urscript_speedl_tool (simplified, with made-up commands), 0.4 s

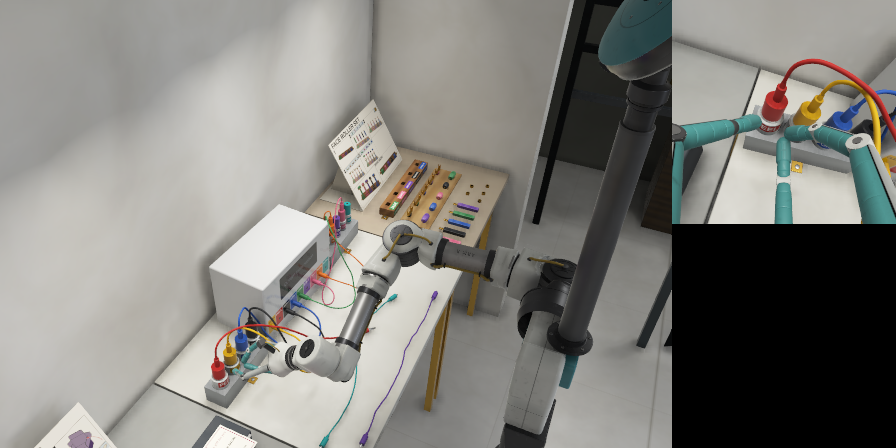R -241 1315 1077, -68 61 41, 59 13 79, 18, tips 0 -33 199, 6 4 200, -6 3 200. Base. Camera 2341, 0 62 79, 100 0 0

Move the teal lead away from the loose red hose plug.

speedl(in_tool([-0.010, 0.104, -0.100, -0.30, -0.17, 1.52]), a=5)
rq_move(229)
set_thumb([0.000, 0.000, 0.000])
set_index([0.000, 0.000, 0.000])
set_middle([0.000, 0.000, 0.000])
set_base([0.000, 0.000, 0.000])
